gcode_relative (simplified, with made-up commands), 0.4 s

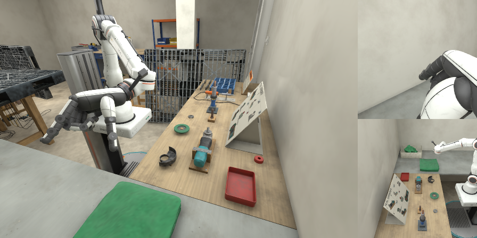R 360 -532 329, 16 -77 -62, -81 -47 37, 97, tips 21 -16 175, 22 143 178, 9 62 105, -14 57 94, -30 55 85. Base. Camera 721 -778 590, -28 82 -50, 95 31 -2

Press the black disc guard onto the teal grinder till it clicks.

G91 G1 X11.1 Y19.1 Z-5.7 A4.4 B10.0 C12.8 S97.1
